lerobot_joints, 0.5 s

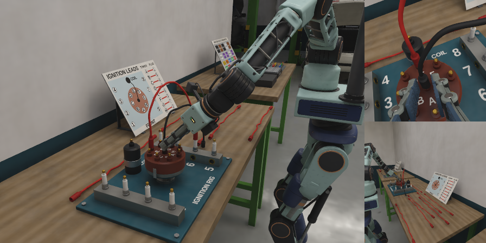R joints -81 57 -15 74 -43 50 110, 415 551 965, 70 -9 -71, -14 -99 0, 24. Torso joints 417. Base. Camera 53 1239 1328, 39 -85 -36, -91 -42 0
{"j1.pos": -80.7, "j2.pos": 57.3, "j3.pos": -15.0, "j4.pos": 74.0, "j5.pos": -43.2, "j6.pos": 50.4, "j7.pos": 109.8, "grip.pos": 17, "t1.pos": 417.1, "forward.pos": 0.0, "left.pos": 0.0, "turn_left.pos": 0.0}

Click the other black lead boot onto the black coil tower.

{"j1.pos": -83.9, "j2.pos": 45.7, "j3.pos": -13.4, "j4.pos": 82.1, "j5.pos": -41.8, "j6.pos": 53.4, "j7.pos": 106.5, "grip.pos": 17, "t1.pos": 417.2, "forward.pos": -0.2, "left.pos": 0.0, "turn_left.pos": 0.0}
